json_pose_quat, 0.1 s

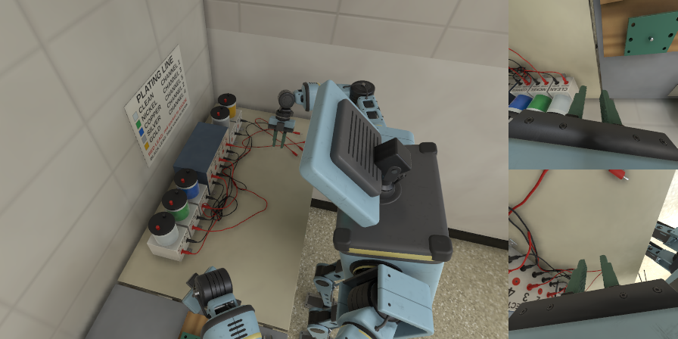R 411 -424 135, 1 43 -90, -100 2 0, 26. L 496 302 221, 40 -14 -90, 34 94 0, 26. Base. Camera 265 535 1109, 17 -62 -77, -96 -27 1
{"right": {"position": [0.411, -0.424, 0.135], "rotation": [0.158, -0.683, 0.696, 0.157], "gripper": 0.026}, "left": {"position": [0.496, 0.302, 0.221], "rotation": [0.215, 0.167, 0.961, -0.038], "gripper": 0.026}, "base": [0.000, 0.000, 0.000]}

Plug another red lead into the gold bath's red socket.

{"right": {"position": [0.396, -0.442, 0.132], "rotation": [0.133, -0.766, 0.604, 0.173]}}
